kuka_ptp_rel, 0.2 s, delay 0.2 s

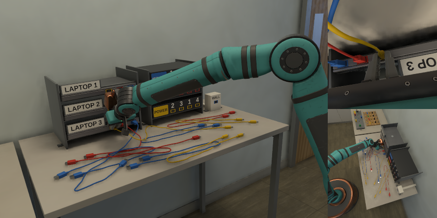R joints -44 19 92 -48 35 67, 781 560 60, 74 13 -66, -16 99 0, 12. Camera -330 789 471, 88 -36 -30, -40 -92 -5

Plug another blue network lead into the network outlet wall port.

PTP_REL {A1 -0.09, A2 -0.50, A3 0.27, A4 0.17, A5 0.20, A6 -0.17}
GRIP(23.8)
